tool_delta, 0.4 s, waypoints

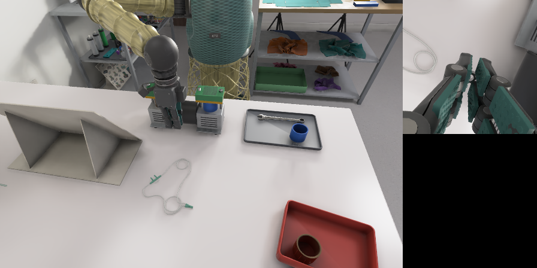R -116 491 549, 0 100 -1, 22 1 98, 8. Base. Camera 603, -4 71 71, 100 5 0

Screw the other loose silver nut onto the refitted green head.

R477535450500499412492 B500500499
